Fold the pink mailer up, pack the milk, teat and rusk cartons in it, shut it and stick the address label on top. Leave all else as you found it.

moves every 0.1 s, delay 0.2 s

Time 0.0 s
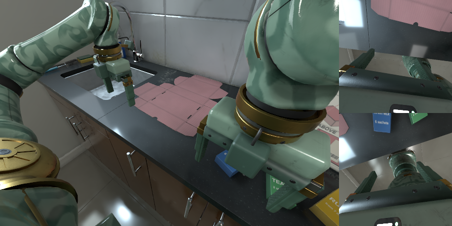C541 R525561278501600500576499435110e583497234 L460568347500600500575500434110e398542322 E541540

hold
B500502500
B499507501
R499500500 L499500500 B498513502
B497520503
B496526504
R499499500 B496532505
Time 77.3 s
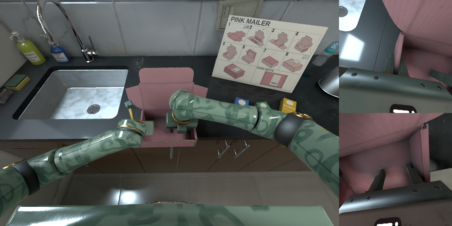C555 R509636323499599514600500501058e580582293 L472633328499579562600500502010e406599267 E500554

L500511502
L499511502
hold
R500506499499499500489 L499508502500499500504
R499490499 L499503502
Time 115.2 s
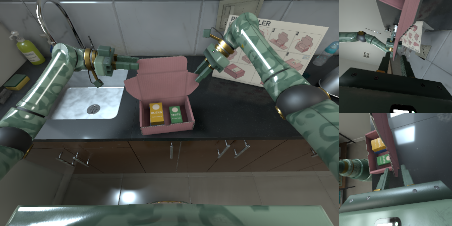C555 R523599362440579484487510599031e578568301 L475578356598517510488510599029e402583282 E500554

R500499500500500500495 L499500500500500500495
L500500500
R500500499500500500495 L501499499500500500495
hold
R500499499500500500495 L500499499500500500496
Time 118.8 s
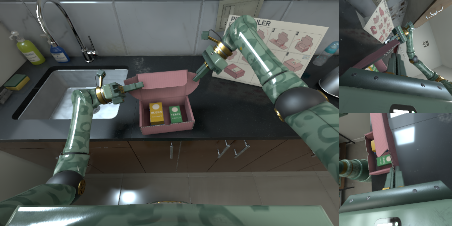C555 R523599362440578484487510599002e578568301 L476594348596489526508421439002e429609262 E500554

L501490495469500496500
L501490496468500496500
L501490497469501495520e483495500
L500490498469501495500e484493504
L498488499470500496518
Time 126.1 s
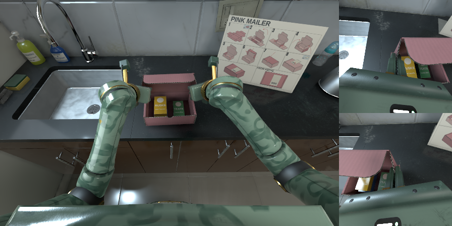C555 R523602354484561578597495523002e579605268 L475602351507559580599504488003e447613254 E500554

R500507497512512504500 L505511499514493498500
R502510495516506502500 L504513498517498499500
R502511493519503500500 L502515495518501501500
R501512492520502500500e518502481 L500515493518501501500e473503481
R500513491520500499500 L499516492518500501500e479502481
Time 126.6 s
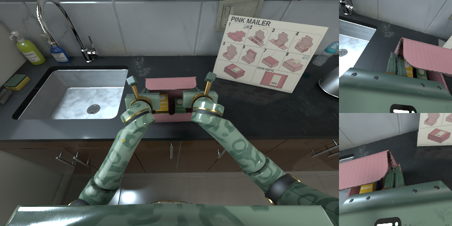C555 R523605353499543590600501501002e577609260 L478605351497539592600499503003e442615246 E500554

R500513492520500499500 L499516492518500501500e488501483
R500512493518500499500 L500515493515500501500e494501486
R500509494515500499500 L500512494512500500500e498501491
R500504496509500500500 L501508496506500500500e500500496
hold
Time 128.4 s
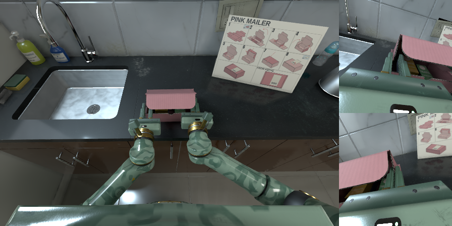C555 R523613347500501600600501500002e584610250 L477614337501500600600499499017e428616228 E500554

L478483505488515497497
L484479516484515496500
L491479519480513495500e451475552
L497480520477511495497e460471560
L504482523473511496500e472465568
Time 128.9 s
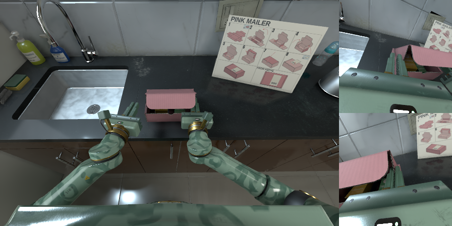C555 R523613348499501600600501501002e584610250 L467605337526522594596489476007e401606237 E500554

L511484527470510496500e486463573
L521491531469508496500
L533499535470506496500
L541504536471504497500
L544505536471504498500
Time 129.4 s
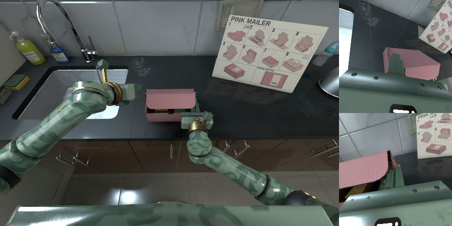C555 R523613348500501600600501500002e584610250 L476600353542562566590468472000e400590274 E500554

L545509528473503499500
L547515516476501501500
L540521502483499502500
R500499499501500499522 L529523490490499503500
R500499492 L515522485496499502500
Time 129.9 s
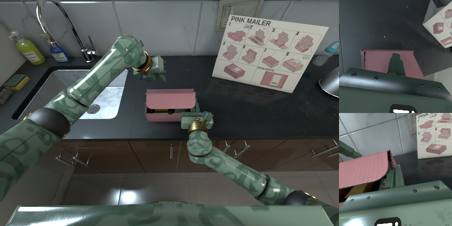C555 R523613347499501600600501501002e584610250 L499606365544584531590459485000e426579296 E500554

R500499481501501500507 L506516488
R504499469501498501495 L502511492
R511498462501493501495
R518492470497486499495 L501504498499500500500
R523482485493478498497e570457504
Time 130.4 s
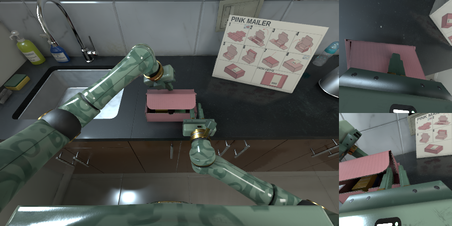C555 R526613336495500600600502505011e591610242 L503613360542586529591460487000e429582295 E500554

R514472496488476497496e566448521
R498466498482479494497e544452533
R477471497482485493497e514473538 L501503499
R459485496486492494500e481502538
R450496498490496496497e458522535
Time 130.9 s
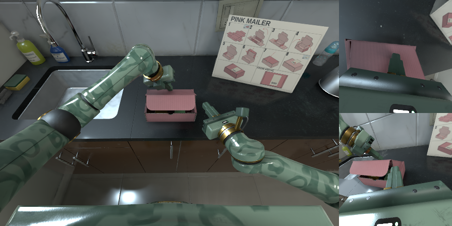C555 R528600331462525589592500539002e616589253 L503613360542586529591460487000e429582295 E500554

R447501500492498497500e449526531
R452505502495499497500e450522523
R460507504e458516515
R474507503499500500500
R489503501
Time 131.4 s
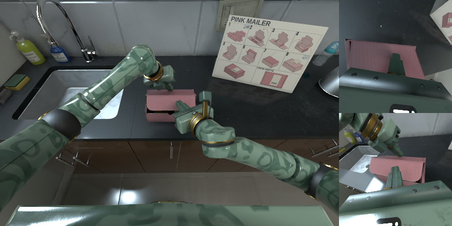C555 R502601331460537584590499543000e592601267 L503613360542586529591460487000e429582295 E500554

hold
hold
hold
hold
R500500500
R501501500
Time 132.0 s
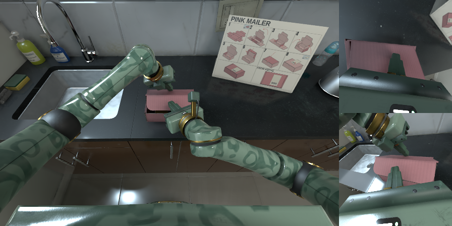C555 R499601332460538584590500543000e589602267 L503613360542586529591460487000e429582295 E500554

hold
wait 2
R499508502 L501504499
R499516505500501500500 L501504498
R500519506 L501505498
R500516507
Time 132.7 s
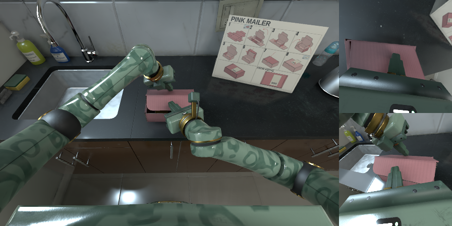C555 R499603332460538584590500543000e589602267 L503613360542586529591460487000e429582295 E500554

R501512508
R501508508
R501506507
R500506507
R500510505e500498502 L501504498
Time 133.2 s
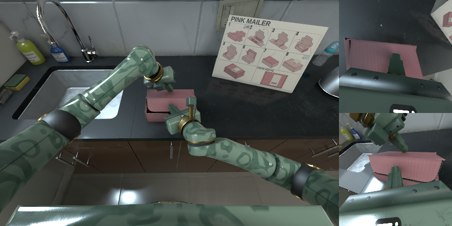C555 R499611336461537584591500542000e589602266 L503613360542586528591460487000e429582295 E500554

R500513501e501500500 L501505497
R500514499 L500505496
R500514499 L500505496
R500513497 L500505496
R500512495 L501506497
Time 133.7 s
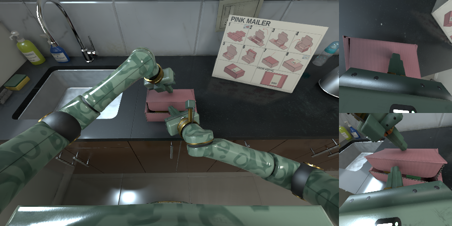C555 R499616337461537584591500542000e590602265 L503615359542586529591460487000e428583294 E500554

R500508496
L501502498
hold
L500501499
R502498500
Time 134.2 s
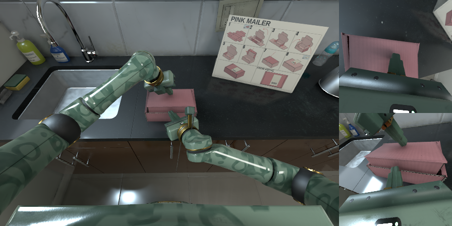C555 R499620335461537584591500542000e590603263 L503616358542586529591460487000e428584293 E500554

R516489496
R532479494e531486495
R544477498e542476495 L500503498
R549478505e545470495 L500506497
R545481508e541470495 L500508496
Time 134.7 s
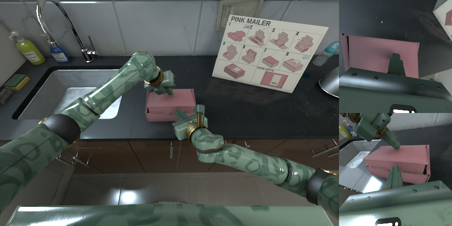C555 R511614334461538584591500542000e601598262 L503617358542586529591460487000e428584293 E500554

R536484507e532474495 L500509497
R520490503 L500508497
L500508497
R500500500 L500510497
L500509498
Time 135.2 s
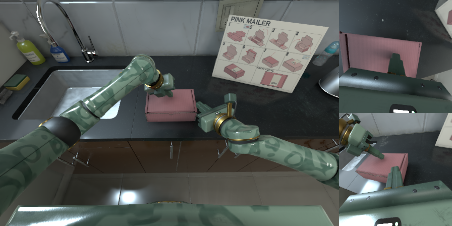C555 R526608336461538584591500542000e614587260 L503619357542586529591460487000e428586292 E500554

L500507498
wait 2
E493498
E471489
E439477
E406464
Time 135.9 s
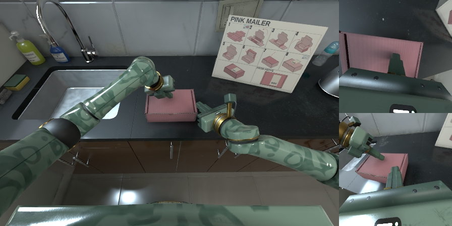C555 R525608337460538583590500543000e614587261 L501621357542586530591459489000e427587290 E499554

E379454
E362448
E359447
E370450
E393459
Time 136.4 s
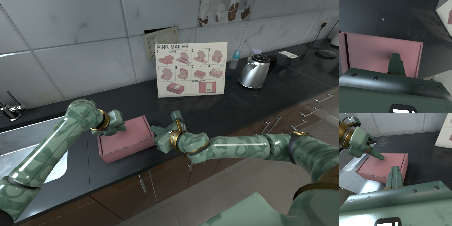C544 R473612334426538555560500580000e587591308 L443624341524586546586459532000e408590248 E472544

E427472
hold
hold
hold
hold
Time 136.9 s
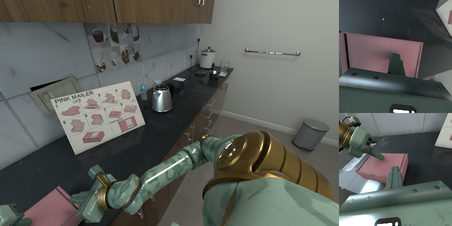C533 R423616304408538510511500599000e534596340 L393629294497586552557459571000e411595196 E441532

hold
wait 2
R507499510510498497510 L502489493
R515497520520496493509 L502472486498500499500
R520496524525495491500 L502465474498500499500
R521496526527495490504 L505471461496500498500
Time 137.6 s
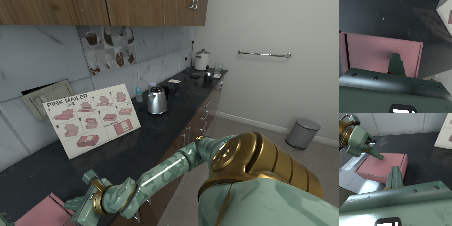C532 R424616305409540510507490599009e534592344 L393626290496586551556460572000e410593192 E440531

R521496527527495490500 L506477453495499497500
R521496527527494490504e513473513 L507480450494499496500
R521496527527494490500e513474511 L508482449494500496500
R521495527527495490505e514478507 L507483450494500497500
R521495527527495490500e515479505 L506485456495500497500
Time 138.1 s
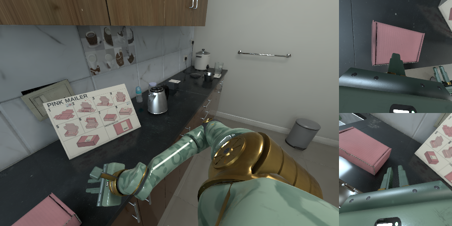C532 R434614318414547521493448585016e540580350 L395613271499589545554463576000e404588178 E440531

R521495528527495490504 L505488465496500497500
R521495528527495491500 L503493480
R520495527527495491503
R518495523524496492500
R514496518518497493500
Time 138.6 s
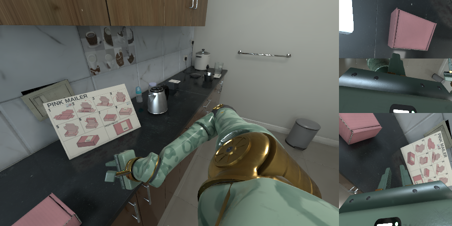C532 R445612333419546537474416547025e549569353 L398607251502592539552466578000e401582162 E440531

R508498510510498496500
hold
hold
hold
hold
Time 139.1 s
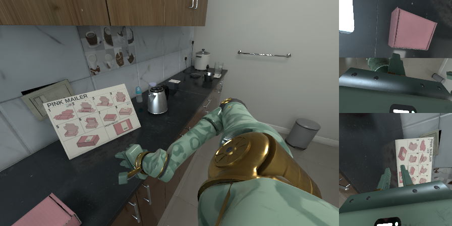C532 R451611341422542545463409521028e554564352 L398607251503592538552466578000e401581162 E440531

hold
R500499499
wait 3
B500499500
B500497500
R501500500 L501500500 B500494500
B500491500
B500488500
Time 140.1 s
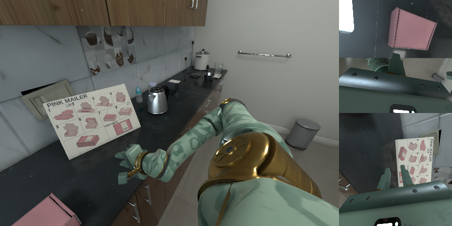C532 R451611341422543545463409521028e554564353 L398607251503592538552466578000e401581162 E440531

B500485500
B500481500
B500478499
B501476499
B501473500
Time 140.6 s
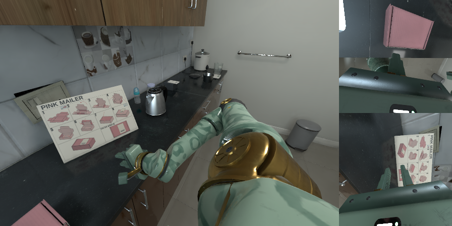C532 R451611341422543545463409521028e554564354 L398607251503592538552466578000e402581163 E440531

B500469500
B500467500
B501464500
B501462499
B500459499
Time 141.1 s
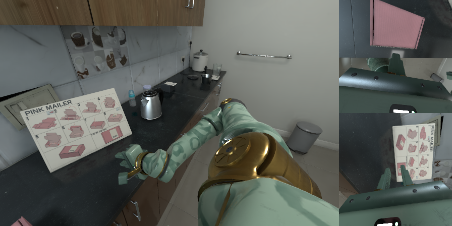C532 R451611341422542545463409522028e554564354 L398607251503592538552466578000e402581164 E440531

B500457500
B501455500
B501453499
B500450499
B500448500
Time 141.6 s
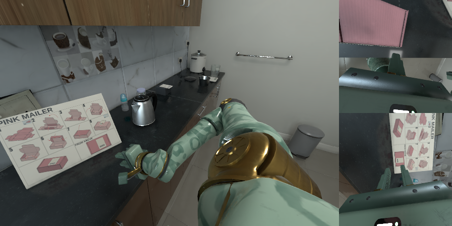C532 R451611341422542545463409521028e553564353 L398607251503592538552466578000e401581162 E440531

B501447500
B501446499
B501445499
B501443499
B500442499
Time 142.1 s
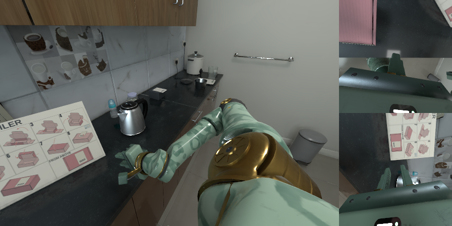C532 R451611341422543545463410522028e555564355 L398607251503592538552466578000e403581165 E440531

B500441500
B501440500
B501439499
B501439499
B501439500
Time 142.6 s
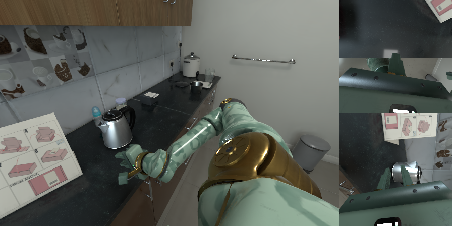C532 R451611341422542545463409521028e553564353 L398607251503592538552466578000e401581162 E440531

B501439500
B500439499
B500439499
B501439499
B501440499
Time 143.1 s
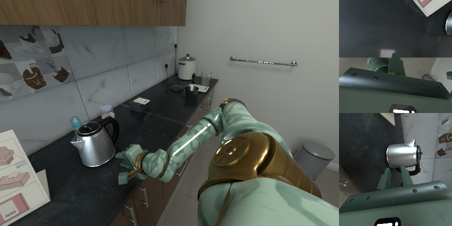C532 R451611341422543545463410522028e555564355 L398607251503592538552466578000e403581165 E440531

B501441500
B501442500
B500443499
B500444499
B501445499
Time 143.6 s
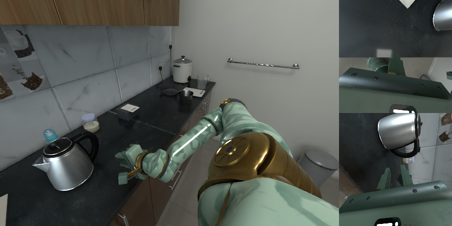C532 R451611341422543545463410522028e555564355 L398607251503592538552466578000e403581165 E440531

B501447500
B501449500
B500450499
B500452499
B501455500
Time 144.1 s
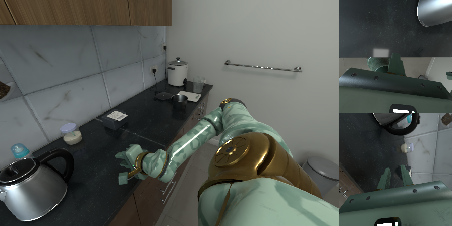C532 R451611341422543545463410522028e555564355 L398607251503592538552466578000e402581164 E440531

B501457500
R499500499 B500459499
B500462499
B501464500
B501467500
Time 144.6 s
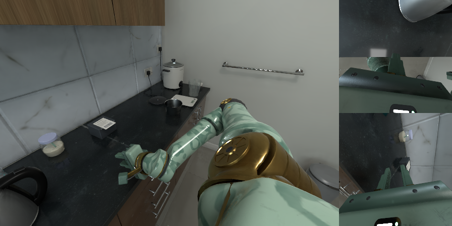C532 R451611341422543545463410522028e554564352 L398607251503592538552466578000e401581162 E440531

B500470500
B500472500
B500475500
B500478499
B501481499
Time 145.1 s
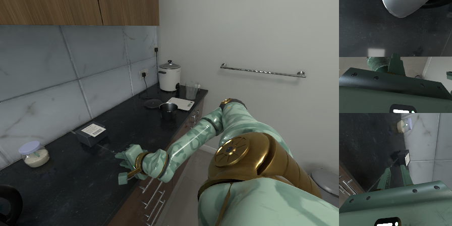C532 R451611341422542545463409521028e554564353 L398607251503592538552466578000e401581163 E440531

B501484500
B500488500
B500491500
B500494500
hold
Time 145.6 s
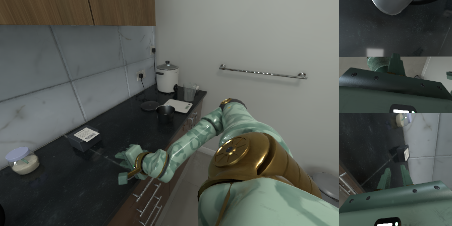C532 R451611341422543545463410522028e553564352 L398607251503592538552466578000e401581161 E440531

hold
hold
R485500513
R470500527
R461500534
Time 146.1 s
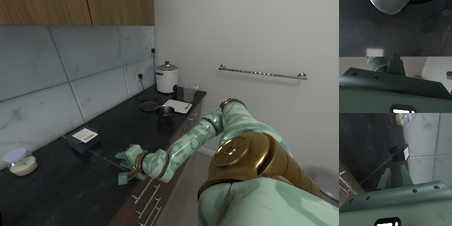C532 R451611341422543545463409521028e554564353 L398607251503592538552466578000e401581162 E440531

R458500535500499500500
R457499536
R458499536e470505503
R458499537
R458500537500499500500
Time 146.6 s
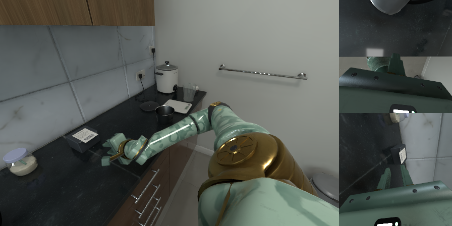C532 R428611360421542544463409521028e538569354 L398607251503592538552466578000e401581162 E440531

R458500537
R459499536
R464499531
R471500524
R484499514
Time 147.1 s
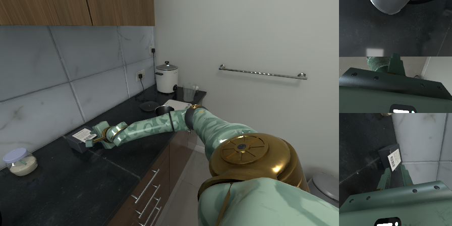C532 R405611379421542544463409521028e519571353 L398607251503592538552466578000e401581162 E440531

hold
hold
hold
R501507502503499506500
R501515504507499512500
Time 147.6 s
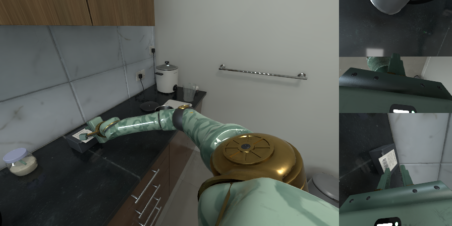C532 R399611384421542544463409520028e514571353 L398607251503592538552466578000e401581162 E440531

R502519505509499515500
R503519505509499515500
R500521507507499511500
R496522509505500507500
R493519509503501504500
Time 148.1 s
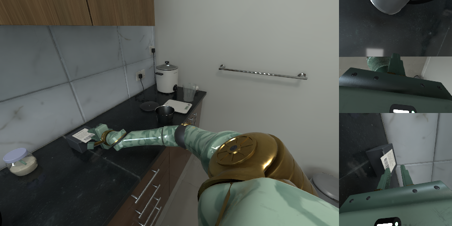C532 R399619386413519546483402509028e515593341 L398607251503592538552466578000e401581162 E440531

R491513509501501501497
R490506508500501500500
R491502506500501500475
R494502503
hold
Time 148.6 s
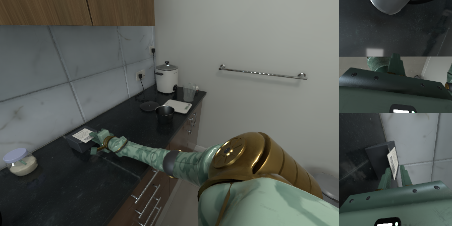C532 R394626391412514546488401506010e502603327 L398607251503592538552466578000e401581162 E440531

R498499501
hold
R502492498
R505484495500500501500
R510480493
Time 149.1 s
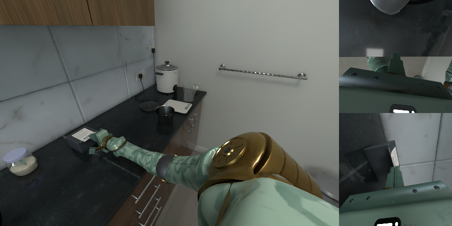C532 R393627391413514546487401506000e500603326 L398607251503592538552466578000e401581162 E440531

R513477491499499500500
R518475487
R525475479
R533482470500500499500
R539491462
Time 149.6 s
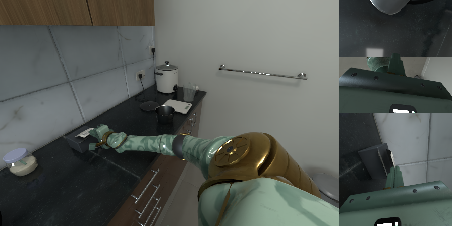C532 R400614387413513547488401506000e521590344 L398607251503592538552466578000e401582162 E440531

R542497458
R543497457
R543498456501500501500
R543498456501501501500
R543498457e533492496
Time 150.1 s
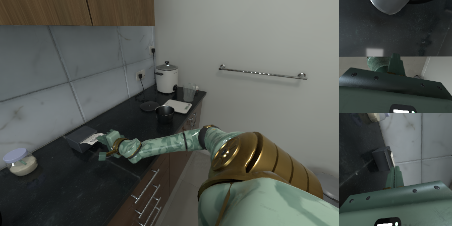C532 R422611367413515547487401507000e544587346 L398607251503592538552466578000e401582162 E440531

R543498457e530489497
R540498460500500501500
R534497466500501501500
R522498477
R510499490
